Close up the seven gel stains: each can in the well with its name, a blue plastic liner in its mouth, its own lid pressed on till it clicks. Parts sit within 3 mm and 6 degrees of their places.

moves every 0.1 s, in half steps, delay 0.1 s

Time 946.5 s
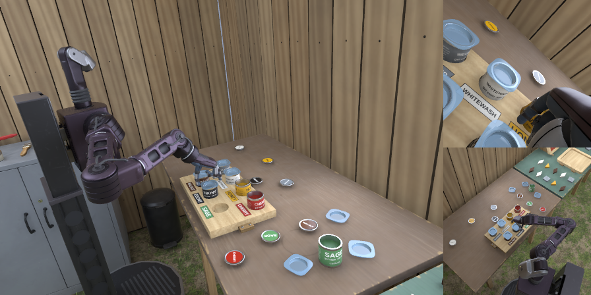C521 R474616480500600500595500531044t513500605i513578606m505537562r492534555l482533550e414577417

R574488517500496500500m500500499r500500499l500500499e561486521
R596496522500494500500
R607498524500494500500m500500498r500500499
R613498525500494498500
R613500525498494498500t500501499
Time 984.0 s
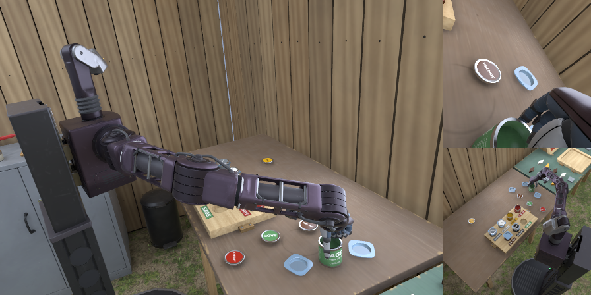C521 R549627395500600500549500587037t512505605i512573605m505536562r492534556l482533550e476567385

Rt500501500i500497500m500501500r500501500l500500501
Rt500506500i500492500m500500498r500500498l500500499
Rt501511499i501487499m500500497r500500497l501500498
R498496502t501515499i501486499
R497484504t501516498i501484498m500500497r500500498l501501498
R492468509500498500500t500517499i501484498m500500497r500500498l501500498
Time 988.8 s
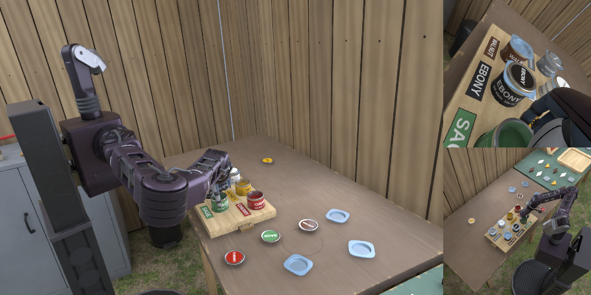C521 R481624457499600500499500600033t512508605i512569605m505538553r491535547l482535543e461569373

R500502502t501508500i501492500
R500504502t500499500i500499500
Rt500498500i500502500
R500498502t500496500i500504500
R498486502t500494500i500508500m500499502r500500501l500500501
R500470502t500498500i500504500m500499504r500498502
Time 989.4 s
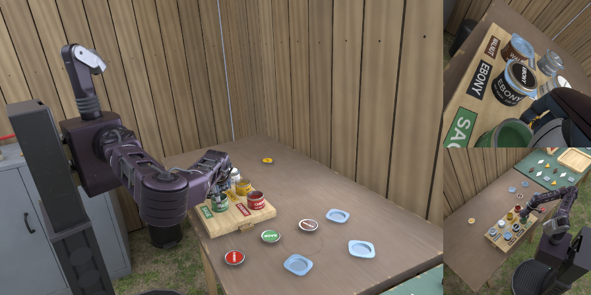C521 R481624457499600500499500600037t512505605i512571605m505538553r491535547l482535543e462569373

R502456498498502500500t500495500i500506500m500500505r500499505l500498504e491510496
R509452496498506500500m500500505l500499503e489508492
R523466486500516500500m500500505r500500503l501498505e484506490
R540484476500526500500r500500502e478504487
R556496465500534500500m500500503e474508487
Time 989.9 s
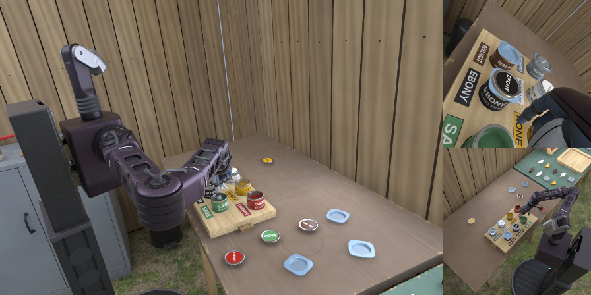C521 R483615456500600500504500600047t512498605i512580606m505537560r491534552l481534547e459570372

R563500460500540500500r500500502
R568500459500542500500l500500501
R568500457500544500500r500500502
R568498457498542498500
R568500457498542498500
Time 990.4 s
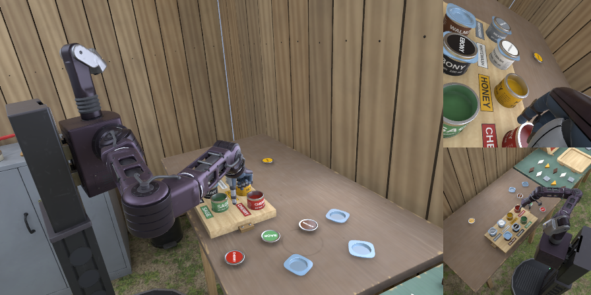C521 R500615445499600501540500591047t512498605i512580606m505537562r491534555l482533550e454571369

R566500458498542500500e500504500
R568500459500542500500e505502503
R568498459500542500500e507502504
R568498459498542498500e509498504
R566500458498542498500
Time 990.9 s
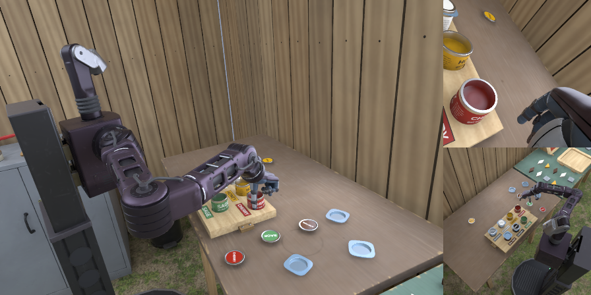C521 R517615434499600501570500571047t512498605i512580606m505537562r491534555l482533550e455571370

R568500459498542500500
R568500457500542500500
R568498459500542498500
R568498457498544498500
R568498459498542500500
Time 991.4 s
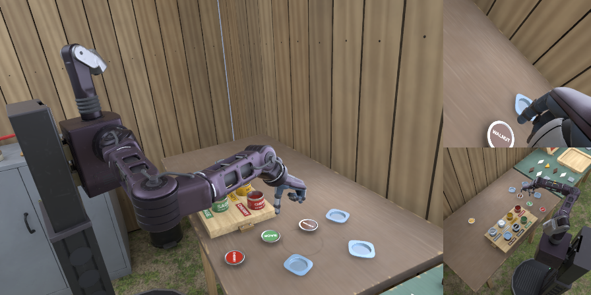C521 R535615422500600501591500541047t512498605i512580606m505537562r491534555l482533550e461569373

R568500459498542500500
R566500458498542500500
R566500458498542498500
R566500458500542498500
R568510457500542500500
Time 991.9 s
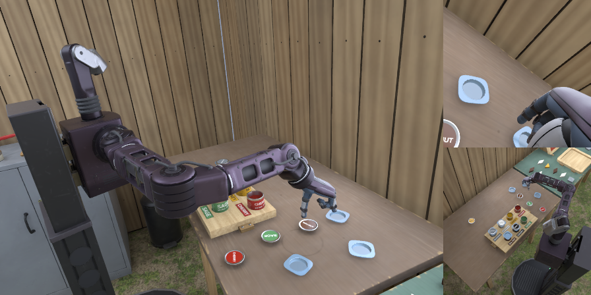C521 R552615411500600500600500506047t512498605i512580606m505537562r491534555l482533550e470567379

R566522458498542500500
R563544460498542500500
R559560463498538500500e554500556
R544558472498528498500e544504552
R528540483498518498500e531506539
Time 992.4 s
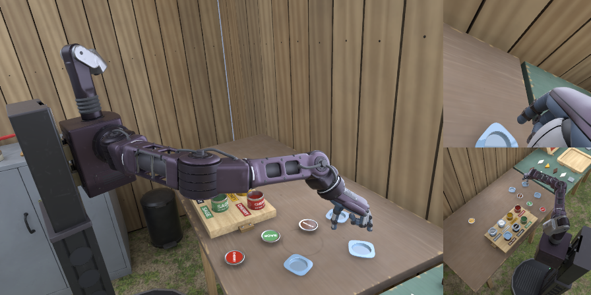C521 R566623402499600501597501474047t512498605i512580606m505537562r491534555l482533550e480566389

R512520492e516502520
Re508502512
R498500502
hold
hold
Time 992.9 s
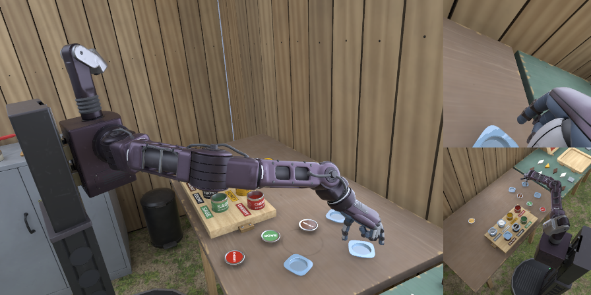C521 R571628399500600500594500466047t512498605i512580606m505537562r491534555l482533550e484566394

R498506502
R498516502
R498524502
R496524501t500504500i500496500
R496520501
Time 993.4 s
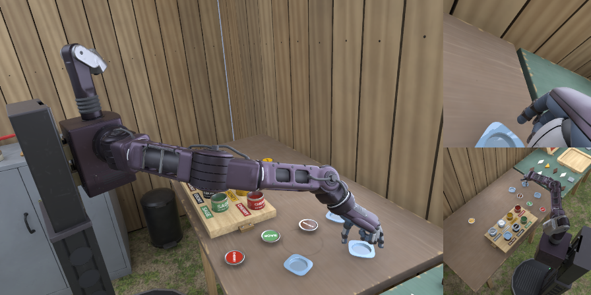C521 R571632399500600500594500466047t512498605i512580606m505537562r491534555l482533550e485568395

R498514502500502500500t500504500
R498506502t500501500m500500499
Rt500501500m500499500
Ri500499500m500500499r500500499
Rt500503500i500497500m500500501r501500500
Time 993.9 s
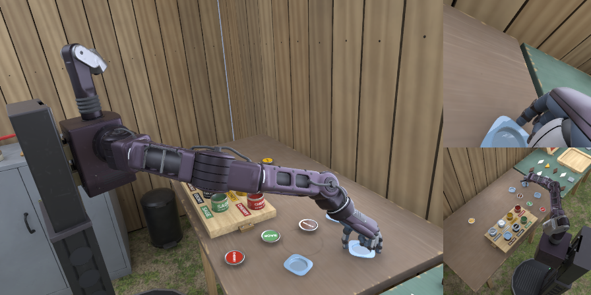C521 R570635399500600500594500466040t512503605i512575606m505537562r492534555l482533550e485568395

Rt500503500i500496500
Rt500503500i500496500r500500501
Rt500499500i500501500
R498496502t500501500i500499500m500500499r499500499
R495484503500498500500m500500498l500500499
R493466507r500500498
R478440520500492500500m500500498
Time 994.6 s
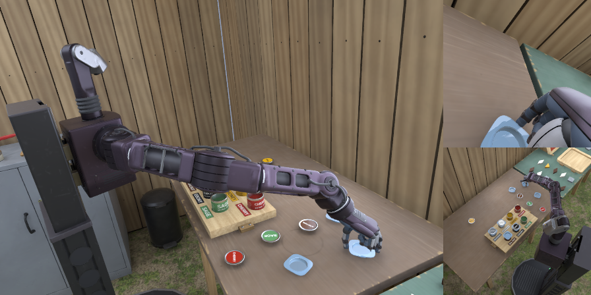C521 R570633400500600500594500466039t512504605i512574605m505537562r491534555l482533549e484567394

R459420539500488500500i500498500l501500499
R438418555500480500500
R425430566500476500500
R417456575500472500500t500502500
R411476584500470502500
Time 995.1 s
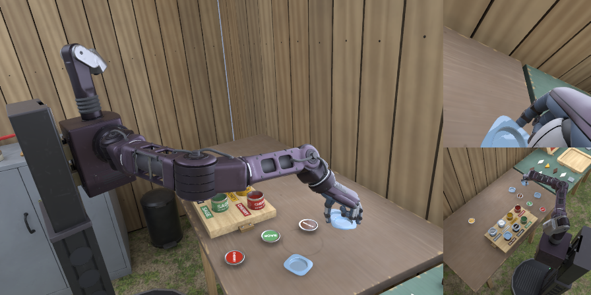C521 R558616411501600500598499480038t512504605i512573605m505537560r492534554l482533548e474566382

R409490585500470502500
R406498589502468502500
R406500589502468502500
R407502587502468502500
R408502587500470502500
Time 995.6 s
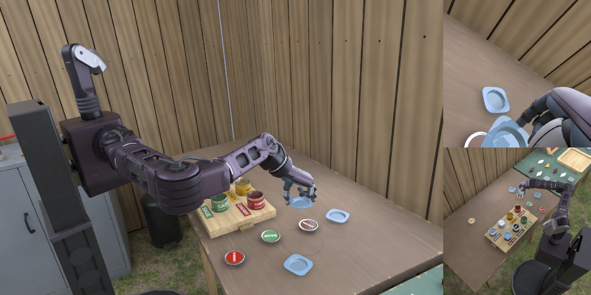C521 R535614432500600500600500507038t512504605i512573605m505537560r492534554l482533548e468567378

R409502585500470502500
R411502584500470502500
R419502577502472502500
R439508559502478502500
R459514539502486502500
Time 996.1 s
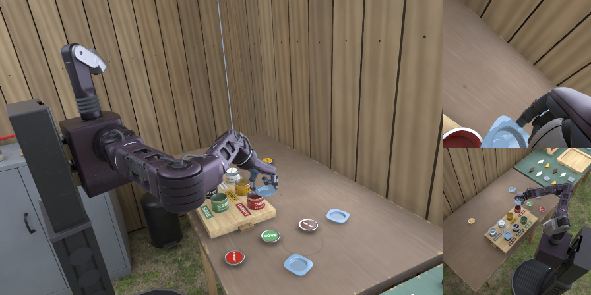C521 R516614450501600500596500529038t512504605i512573605m505537560r492534554l482533548e470566379

R478512520
hold
hold
hold
hold
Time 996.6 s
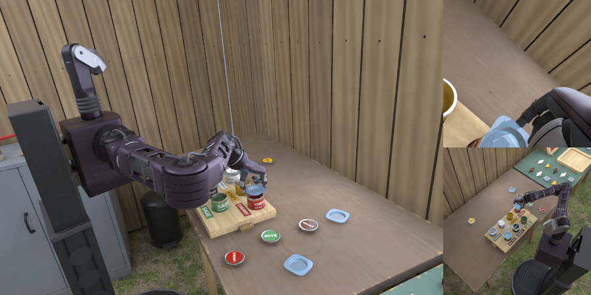C521 R511616455500600501594500535038t512504605i512573605m505537560r492534554l482533548e472566381

R500506502
R500512502
R498520502
R498522502
R498518502t500501500i500499500
R500510502t500499500i500501500
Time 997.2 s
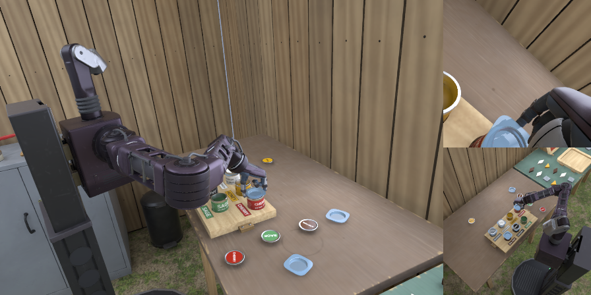C521 R510620455499600500594500535038t512504605i512573605m505537560r492534554l482533548e472567381

Rt500496500i500504500
Rt500495500i500506500
Ri500505500
Rm500500501r500500501l500500501
Rm500500502
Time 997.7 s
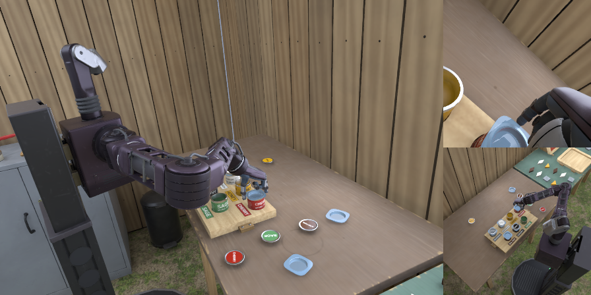C521 R511621455499600501594500535046t512499605i512579605m505537560r492534554l482533548e473567381

R498492502r500500502
R498478502r500500501l500500501
R502468492498498500500t500499500i500501500
R507468475498494500500
R515478448500490500500
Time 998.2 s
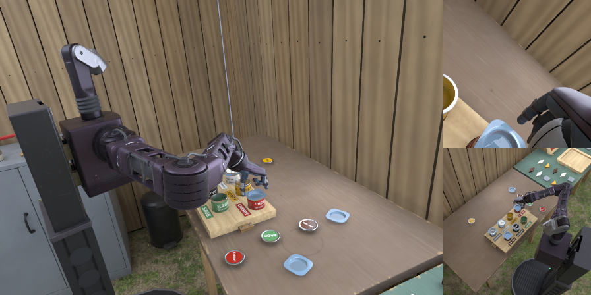C521 R511616453500600500593500536047t512498604i512580605m505537562r492534555l482533550e470566379

R521488419500486500500
R527496397500482500500
R532500386500480500500e418510454
R534500383500478500500e428512465
R532500384500478498500
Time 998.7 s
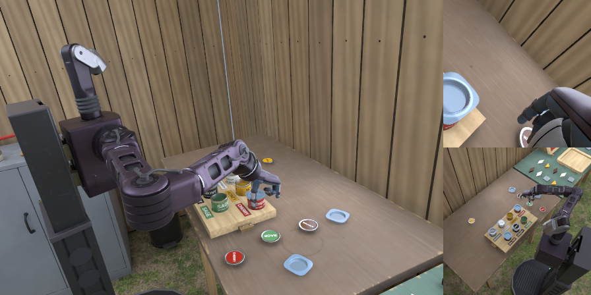C521 R518614428499600501587501550047t512498604i512580605m505537562r492534555l482533550e452568368

R534506384498478498500
R531520388498478500500
R530538392498480500500e494514499
R529556400498480500500e504522503
R525560417498484500500
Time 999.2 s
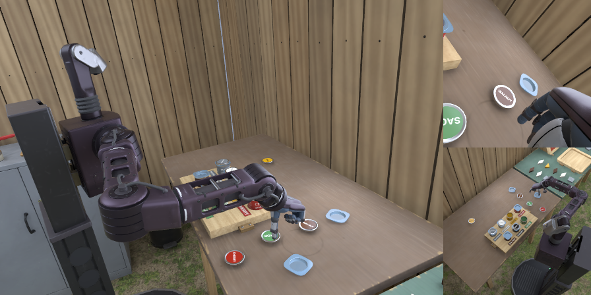C521 R526621400499600501577500564047t512498604i512580605m505537562r492534555l482533550e446571366

R518548442498488500500
R509528467
R502512488
hold
hold
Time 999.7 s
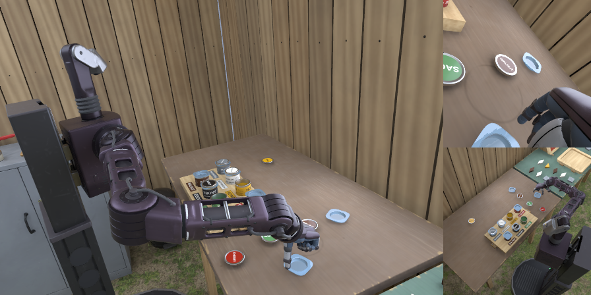C521 R529628391499600500573500568047t512498604i512580605m505537562r492534555l482533550e449572367

hold
R500508502500498500500
R500516502
R500522502
R500524502t500505500i500496500
R500522502t500502500i500498500
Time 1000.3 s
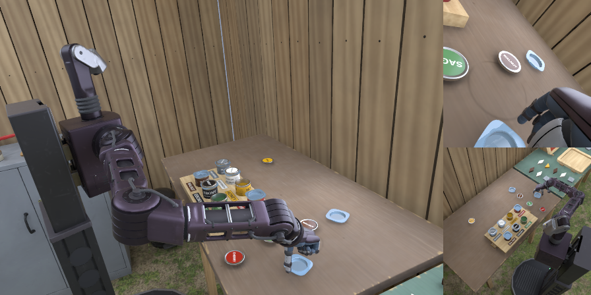C521 R529633391499600500573500569046t512499605i512579605m505537562r492534555l482533550e450573367

R500516502t500504500i500496500
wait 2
Rt500502500i500499500
Rt500504500i500496500
hold
Rt500504500i500496500
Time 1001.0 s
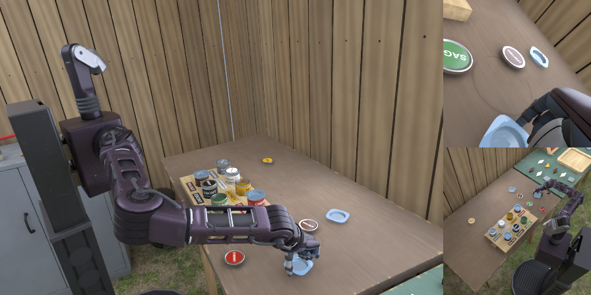C521 R529635391499600500573500569038t512504604i512574605m505537562r492534555l482533550e450573368

Rt500501500i500499500
R498492502m500500499r500500499l500500499
R497480504
R491458512500494500500t501502500i501498500m500500498r500500498
R482434527500488500500l500500499
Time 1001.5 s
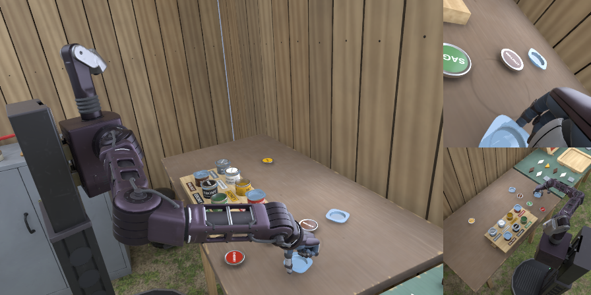C521 R528631392500600500572500569038t512504604i512574605m505537561r492534554l482533549e449573367

R469422543500480500500t500502500
R457422559500470500500i500498500
R449438571500464500500
R445462577500462500500e494506499
R443482580500460500500
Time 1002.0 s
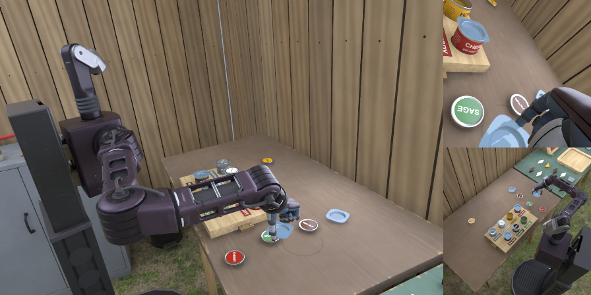C521 R518615406500600500553500585038t513504604i513574605m505537560r492534553l482533548e445571365

R443494580500458500500
R442500582500458502500
R443500580502460502500
R443500580502460502500
R443500580502460500500
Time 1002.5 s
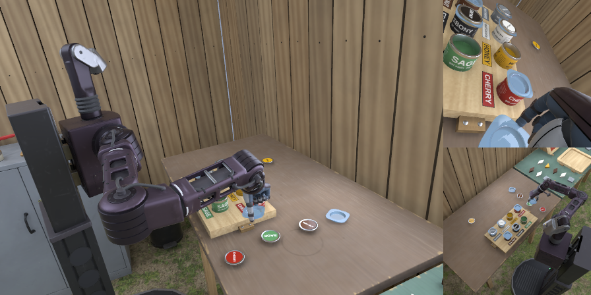C521 R504614425500600500521500598038t513504604i513574605m505537560r492534553l482533548e447571366

R443500580500460500500e530502512
R445500579500462500500
R445498580500460500500
R443500580502460500500
R446500575502462502500
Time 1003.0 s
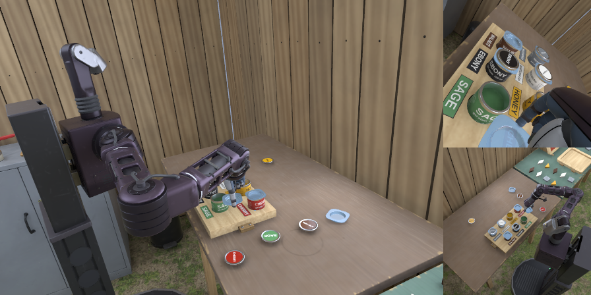C521 R490614445501600500486500599038t513504604i513574605m505537560r492534553l482533548e456569370

R449500569500466502500
R460502555500472500500
R472510539500480500500
R483512521
hold
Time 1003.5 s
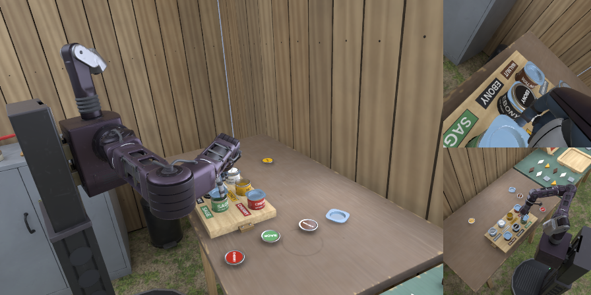C521 R481616457500600499465501594038t513504604i513574605m505537560r492534553l482533548e466567376

R498500502502500500500
hold
R500500502
hold
R502506502
R502512502
